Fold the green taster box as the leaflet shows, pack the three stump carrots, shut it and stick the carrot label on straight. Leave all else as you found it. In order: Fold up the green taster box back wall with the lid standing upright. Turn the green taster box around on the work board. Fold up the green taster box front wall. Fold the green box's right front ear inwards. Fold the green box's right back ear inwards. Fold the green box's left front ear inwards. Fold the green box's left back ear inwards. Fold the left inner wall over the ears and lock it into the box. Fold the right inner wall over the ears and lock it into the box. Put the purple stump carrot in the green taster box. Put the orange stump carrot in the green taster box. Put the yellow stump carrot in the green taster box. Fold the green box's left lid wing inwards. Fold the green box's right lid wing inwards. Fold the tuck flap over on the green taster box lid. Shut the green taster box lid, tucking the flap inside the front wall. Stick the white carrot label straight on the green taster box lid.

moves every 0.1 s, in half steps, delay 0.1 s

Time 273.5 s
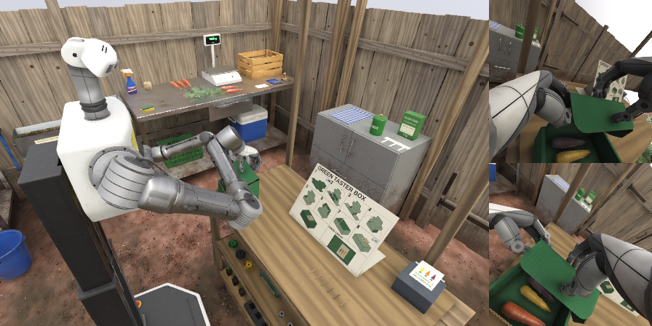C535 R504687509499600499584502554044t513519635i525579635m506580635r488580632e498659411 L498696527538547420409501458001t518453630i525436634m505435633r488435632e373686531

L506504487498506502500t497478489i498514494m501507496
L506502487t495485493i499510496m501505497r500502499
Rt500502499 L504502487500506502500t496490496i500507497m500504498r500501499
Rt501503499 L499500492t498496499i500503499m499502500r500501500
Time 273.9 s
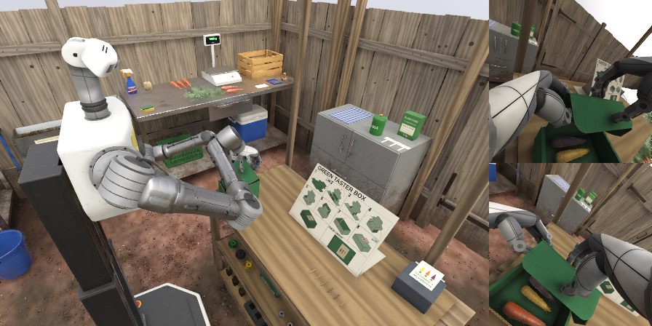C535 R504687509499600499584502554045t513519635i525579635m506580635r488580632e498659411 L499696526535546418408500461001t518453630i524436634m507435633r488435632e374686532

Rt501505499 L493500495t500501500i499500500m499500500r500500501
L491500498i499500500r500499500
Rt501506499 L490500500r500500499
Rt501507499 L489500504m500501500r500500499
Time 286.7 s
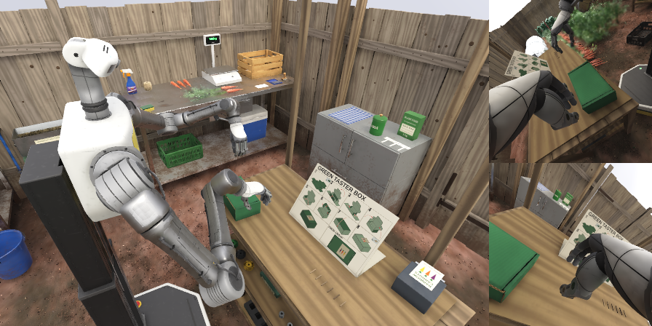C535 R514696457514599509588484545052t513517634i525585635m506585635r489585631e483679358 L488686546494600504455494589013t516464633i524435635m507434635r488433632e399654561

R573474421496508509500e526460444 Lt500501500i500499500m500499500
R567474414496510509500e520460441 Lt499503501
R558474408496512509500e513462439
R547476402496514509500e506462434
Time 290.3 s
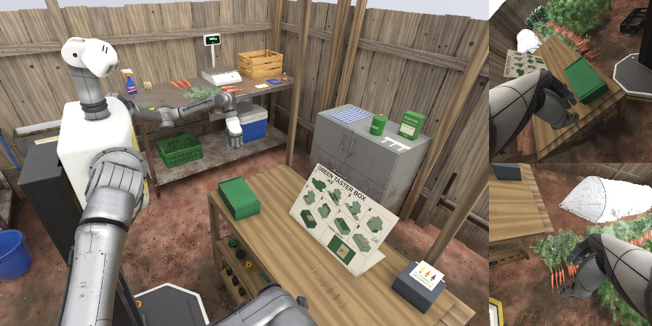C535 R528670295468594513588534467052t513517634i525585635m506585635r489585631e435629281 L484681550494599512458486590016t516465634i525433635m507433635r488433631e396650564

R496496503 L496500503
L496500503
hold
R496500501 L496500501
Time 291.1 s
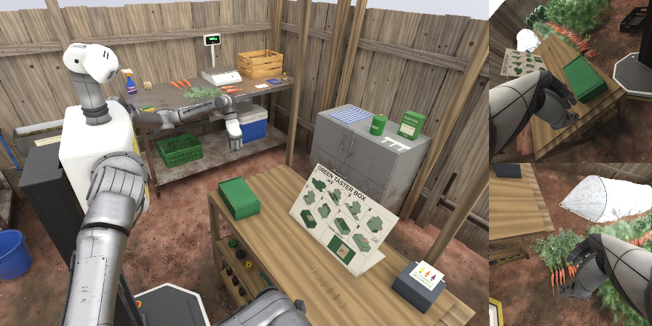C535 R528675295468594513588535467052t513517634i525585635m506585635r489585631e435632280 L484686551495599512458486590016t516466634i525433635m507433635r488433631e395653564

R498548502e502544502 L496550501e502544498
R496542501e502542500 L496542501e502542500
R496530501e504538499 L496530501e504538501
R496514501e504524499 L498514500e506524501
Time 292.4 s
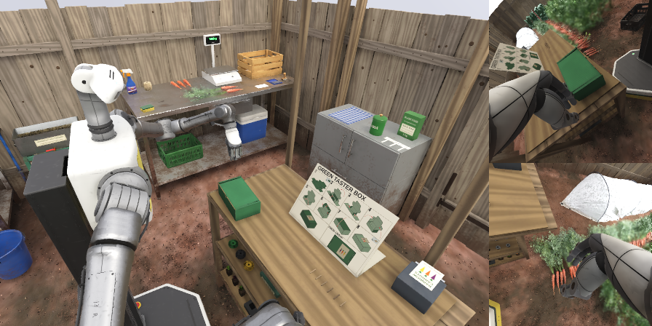C535 R530685297468594512588534468052t513517634i525585635m506585635r489585631e438645280 L482697551494599512456487589016t516466634i525433635m507433635r488433631e394666562

B494465537
B493459544
B492453551
B491447557
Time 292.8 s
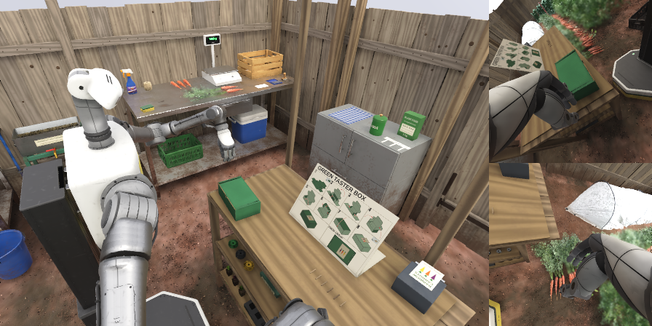C535 R546686298467594509591534477052t513517634i525585635m506585635r489585631e456645272 L472697547493599512447487584016t516466634i525433635m507433635r488433631e383666549

B491441563
B491437568
L500498498 B491434571
B490432573
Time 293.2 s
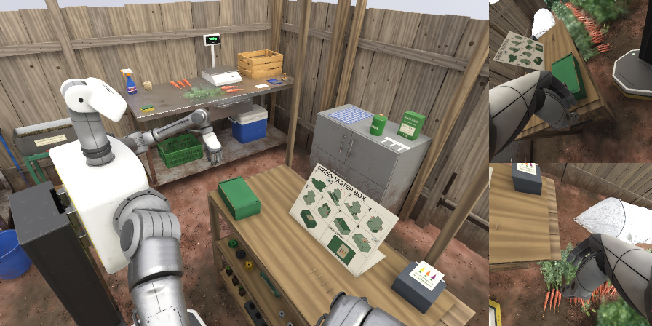C535 R573685307466594503594534494052t513517634i525585635m506585635r489585631e489645265 L455697537491599510433487573016t516466634i525433635m507433635r488433631e367666523

B490431575
B490430576
B491431575
B491433573
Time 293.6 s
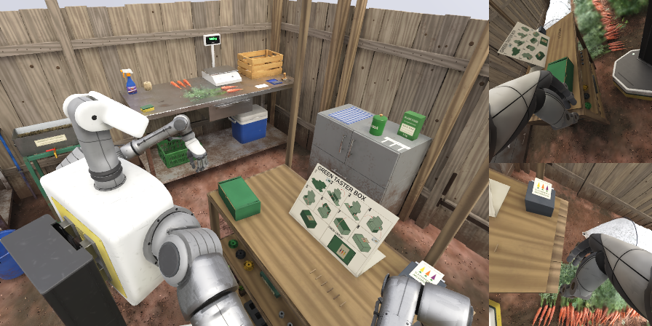C535 R603686323466594495593535515052t513517634i525585635m506585635r489585631e531645264 L438697522489599508419486557016t516466634i525433635m507433635r488433631e355666489

B491436570
B491439566
B491443561
B492449555
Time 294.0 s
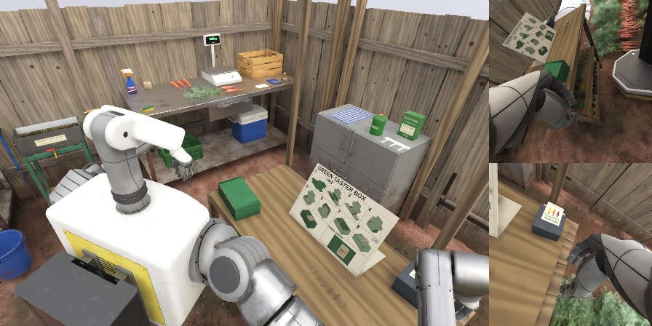C535 R628686344467594488588535534052t513517634i525585635m506585635r489585631e569645271 L425697505488599506409486538016t516466634i525433635m507433635r488433631e350666456

B492454550
B493461543
B494468535
B496476525
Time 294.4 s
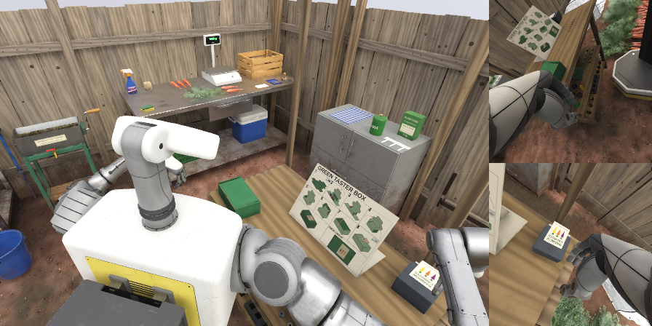C535 R643686362470594483582535546052t513517634i525585635m506585635r489585631e595645281 L418697490487599504404486524016t516466634i525433635m507433635r488433631e351666431

B497484517
B499492509
hold
hold
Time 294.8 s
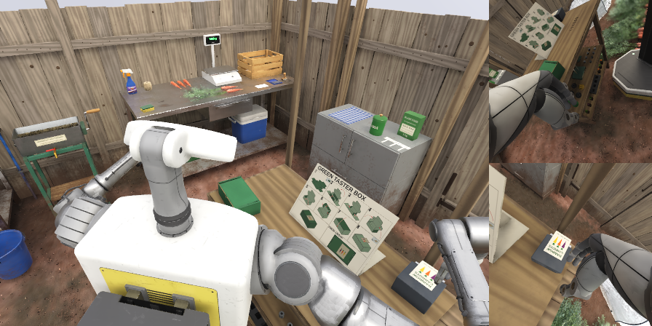C535 R648686369470594482579535551052t513517634i525585635m506585635r489585631e605645286 L416697485487599503403486519016t516466634i525433635m507433635r488433631e353666422

hold
hold
hold
hold
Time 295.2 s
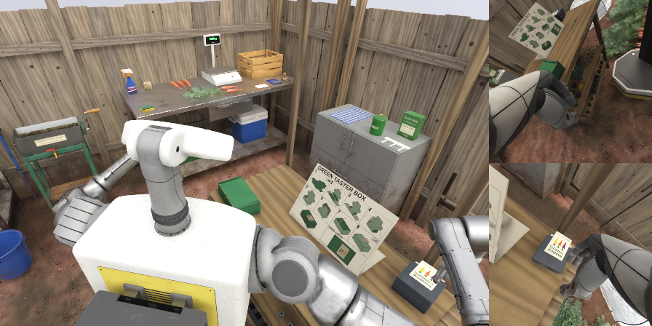C535 R647686369471594482579534551052t513517634i525585635m506585635r489585631e604645286 L415697485487599503403486519016t516466634i525433635m507433635r488433631e353666422

hold
hold
R529512527500502508500t500502500i500498500m500498500r500498500
R561528554501504516500t500504500m500499500r500497500
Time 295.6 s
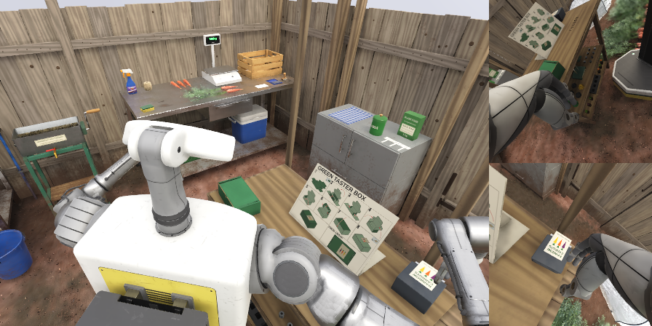C535 R648686369471594482579535551052t513517634i525585635m506585635r489585631e605645286 L416697485487599503403486519016t516466634i525433635m507433635r488433631e353666422

R578534569501504518500t501517497i499491499m500496499
R578536569501504518500t500501500i500498500m500498500
R575536565501506518500t500509499i500495500m500497500
R568538557501506516500t499492501i501503501m500500501
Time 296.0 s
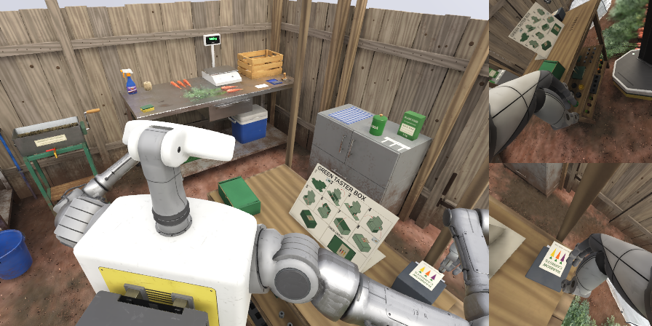C535 R662693382457589483575545549037t515527633i524579635m506582634r489583631e613642305 L416697485487599503403486519016t516466634i525433635m507433635r488433631e353666422

R546546540498502513500
R524552522496500509500
R508536509i500501500
R500512500500500500500
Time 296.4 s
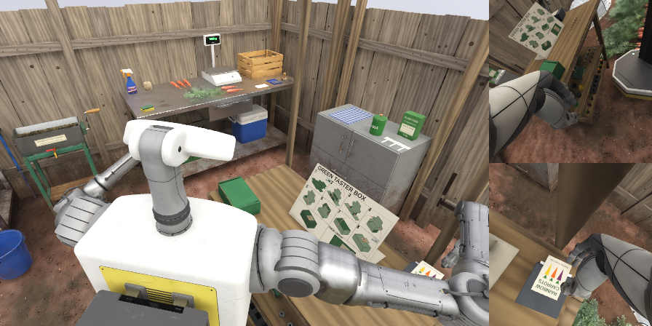C535 R672703391447583482570555546045t514520634i525581636m506582635r489583631e617645328 L416697485487599503403486519016t516466634i525433635m507433635r488433631e353666422

hold
hold
R498518500
R500538502
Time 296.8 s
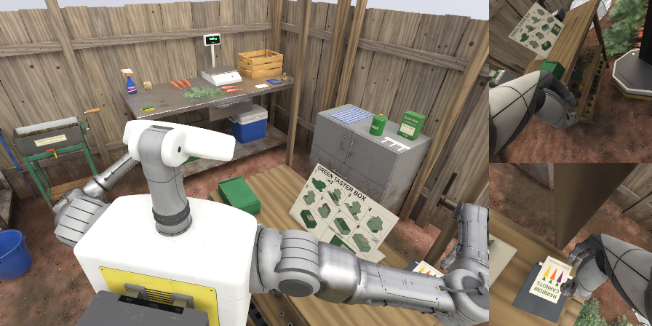C535 R672705391446582482570555546046t514520634i525581636m506582635r489583631e616646329 L416697485487599503403486519016t516466634i525433635m507433635r488433631e352666422

R500542502500500498500
R500534500
R498526498
R495520497t500501500i500498500m500498500r500498500
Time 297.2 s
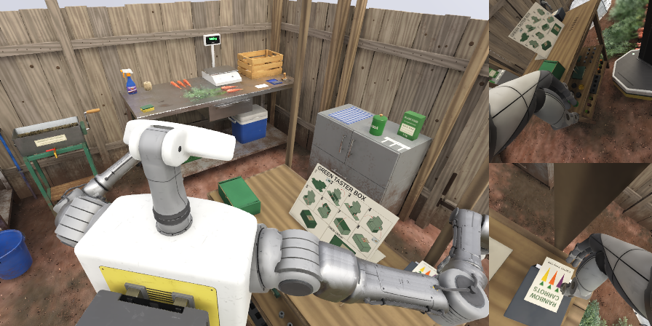C535 R673713392447583482570555546046t514520634i525581636m506582635r489583631e615650332 L416697485487599503403486519016t516466634i525433635m507433635r488433631e353666422

R495512497i500499500m500499500r500496500
R495504497t500505500i500497500m500499500r500494500
R495500497t500501500m500499500r500499500
Rt500503500i500495500m500495500r500498500
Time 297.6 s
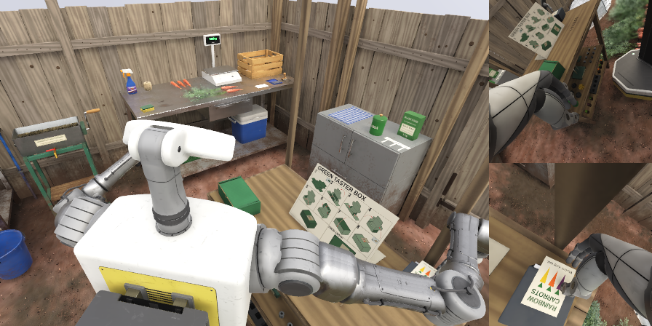C535 R673716392447583482570555546043t514521634i525580635m506581635r489579631e615651332 L416697485487599503403486519016t516466634i525433635m507433635r488433631e353666422

R495498497t501505501i500495500m500492500r500495500
R495498497t501509501i500494500m500490500r500493500
Rt502511500i500495500m500490500r500491500
R497498496t501505500i500495500m500495500r500495500
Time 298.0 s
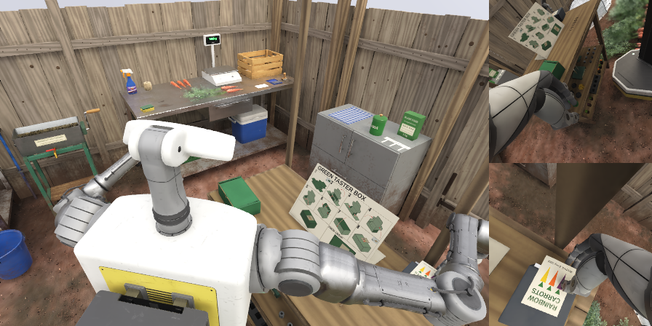C535 R672717392447583482570555546031t515527634i525574636m506573635r489574631e615652331 L416697485487599503403486519016t516466634i525433635m507433635r488433631e353666422

Rt501504500i500495500m500496500r500495500
Rt500500499i500499500m500499500
Rt500506498i499497499m500498499
Rt500501500i500498500m500499500r500499500
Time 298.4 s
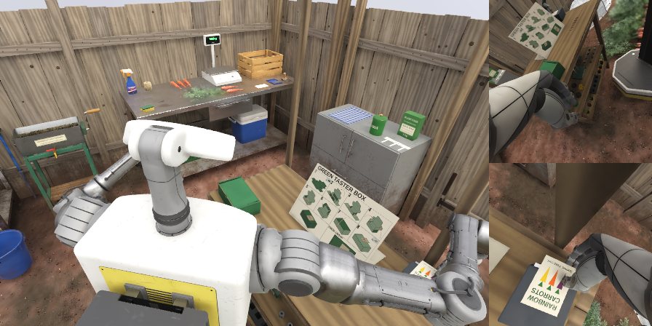C535 R673717391447583482570555546018t516533634i525569636m506567635r489567631e615652331 L416697485487599503403486519016t516466634i525433635m507433635r488433631e353666422

R498494498t500502501i500495500m500496500r500496500
R498492498t500501501r500495500
R500490500t501504500i500495500m500495500r500495500
R500492500t501505500i500495500m500495500r500495500
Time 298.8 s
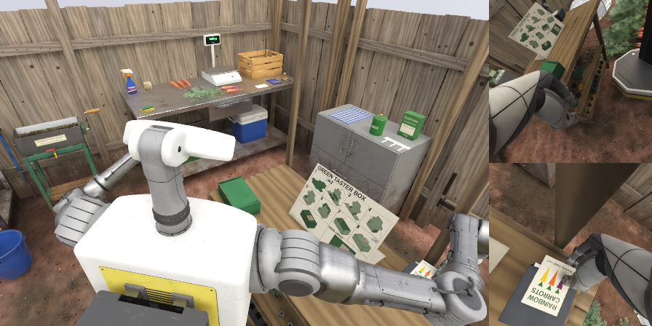C535 R673716392447583482570555546012t516536634i525565635m506563635r489564631e615652331 L416697485487599503403486519016t516466634i525433635m507433635r488433631e353666422

Ri500495500m500495500r500495500
R498496498t501504500i500495500m500495500r500495500
Rt500499500i500494500m500496500r500496500
Rt500504499i499497499m500500499r500496500
